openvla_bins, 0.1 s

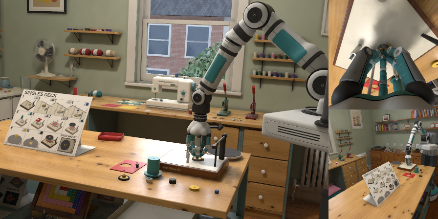R 147 194 1634, -5 98 17, -64 10 -76, 11, tips 0 -13 146, 12 -4 145, 8 12 146, -8 11 146, -13 -5 145. Base. Camera 538, 5 -98 -17

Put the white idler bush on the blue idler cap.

128 121 127 128 128 128 0 128 128 128 128 128 128 128 128 128 128 128 128 128 128 128 128 128 128
